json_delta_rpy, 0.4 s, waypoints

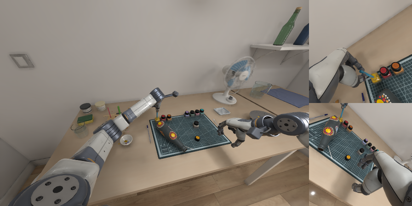R 542 -66 150, 1 1 -100, 64 77 2, 50, tips 15 14 124, 24 79 125, 6 79 125, -10 40 66, -21 39 60. L 588 337 119, 14 2 -99, -69 -72 -11, 0, tips 15 -33 124, 16 -52 125, 7 -44 69, -10 -41 61, -21 -40 55. Camera 114 48 542, 70 45 -56, 54 -84 0

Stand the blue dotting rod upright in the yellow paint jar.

{"right": {"position": {"x": 0.0, "y": -0.2, "z": 0.0}, "thumb": {"thumb_x": 0.1, "thumb_y": -0.7, "thumb_z": 0.0}, "index": {"index_x": -0.7, "index_y": 0.7, "index_z": 0.0}, "middle": {"middle_x": 0.0, "middle_y": 0.8, "middle_z": 0.0}, "ring": {"ring_x": 0.0, "ring_y": -0.1, "ring_z": -0.4}, "little": {"little_x": -0.5, "little_y": 0.2, "little_z": -0.6}}, "left": {"position": {"x": 8.8, "y": 0.6, "z": 2.6}, "rotation": {"roll": -0.6, "pitch": 6.1, "yaw": -0.1}, "thumb": {"thumb_x": 0.6, "thumb_y": -3.7, "thumb_z": -0.9}, "index": {"index_x": 1.1, "index_y": 3.6, "index_z": -1.7}, "middle": {"middle_x": 0.0, "middle_y": 0.0, "middle_z": 0.4}, "ring": {"ring_x": -0.2, "ring_y": -0.2, "ring_z": 0.3}, "little": {"little_x": 0.3, "little_y": 0.0, "little_z": 0.7}}}
